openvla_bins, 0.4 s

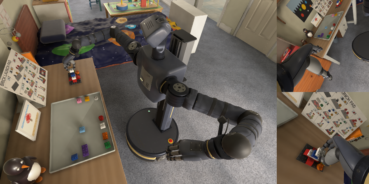R -549 -186 1224, -1 67 74, -92 28 -26, 14, tips 15 26 124, 16 66 125, 6 45 62, -10 42 56, -22 42 51. L 184 253 609, -2 67 74, 96 22 -17, 96, tips 15 12 123, 21 -106 124, 4 -106 125, -13 -107 122, -28 -104 102. Base. Camera 902, 2 -67 -74

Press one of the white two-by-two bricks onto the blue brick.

126 138 139 129 132 130 0 128 128 128 128 128 128 128 128 128 128 128 128 128 128 128 128 128 128 128 128 128 255 128 128 128 128 128 128 128 128 128 128 128 128 128 128 128 128 128 128
